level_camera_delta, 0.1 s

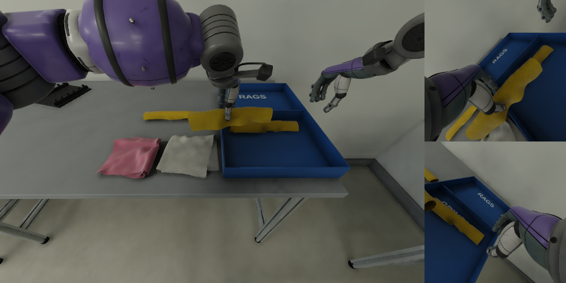R 324 244 398, 0 100 0, -17 0 99, 40, tips 15 19 124, 21 74 125, 4 74 125, -12 74 121. L 46 258 377, -3 100 1, -26 0 -96, 22, tips 21 -22 125, 22 -60 126, 3 -57 127, -13 -53 122. Base. Head 0 46. Camera 1240, 0 72 70, 100 0 0

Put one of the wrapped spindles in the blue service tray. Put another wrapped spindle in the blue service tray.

R516496495500501500499t500500500i500500500m500501500r500500500 L531500502500500501485t498463487i498520492m501512494r501504498 B500500500 E500499
